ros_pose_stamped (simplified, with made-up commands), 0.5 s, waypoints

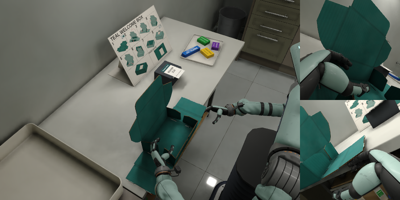R 381 -117 839, 19 97 -12, 98 -19 0, 58, tips 13 4 105, 17 75 106, 4 74 105. L 473 176 915, 2 -98 -18, -98 1 -18, 54, tips 23 -10 105, 18 -76 105, 6 -76 105. Base. Camera 215 733 1860, 35 -58 -73, -86 -51 0
right_pose: {position: {x: 0.3813, y: -0.1168, z: 0.8386}, orientation: {x: -0.578, y: -0.474, z: -0.513, w: 0.422}}
right_gripper: {position: 0.0577}
right_thumb: {thumb_x: 0.0133, thumb_y: 0.0042, thumb_z: 0.1050}
right_index: {index_x: 0.0172, index_y: 0.0746, index_z: 0.1055}
right_middle: {middle_x: 0.0035, middle_y: 0.0744, middle_z: 0.1054}
left_pose: {position: {x: 0.4727, y: 0.1757, z: 0.9151}, orientation: {x: 0.499, y: -0.585, z: 0.496, w: 0.402}}
left_gripper: {position: 0.0535}
left_thumb: {thumb_x: 0.0230, thumb_y: -0.0099, thumb_z: 0.1050}
left_index: {index_x: 0.0178, index_y: -0.0762, index_z: 0.1055}
left_middle: {middle_x: 0.0058, middle_y: -0.0759, middle_z: 0.1053}
base: {forward: 0.0000, left: 0.0000, turn_left: 0.000}

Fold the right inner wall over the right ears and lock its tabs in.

right_pose: {position: {x: 0.4037, y: -0.1332, z: 0.8797}, orientation: {x: -0.555, y: -0.601, z: -0.414, w: 0.399}}
right_gripper: {position: 0.0580}
right_thumb: {thumb_x: 0.0137, thumb_y: 0.0042, thumb_z: 0.1051}
right_index: {index_x: 0.0173, index_y: 0.0747, index_z: 0.1055}
right_middle: {middle_x: 0.0036, middle_y: 0.0745, middle_z: 0.1054}
left_pose: {position: {x: 0.4722, y: 0.1765, z: 0.9086}, orientation: {x: 0.496, y: -0.582, z: 0.501, w: 0.404}}
left_gripper: {position: 0.0610}
left_thumb: {thumb_x: 0.0126, thumb_y: -0.0027, thumb_z: 0.1043}
left_index: {index_x: 0.0178, index_y: -0.0764, index_z: 0.1054}
left_middle: {middle_x: 0.0036, middle_y: -0.0769, middle_z: 0.1052}
base: {forward: -0.0001, left: -0.0002, turn_left: 0.000}
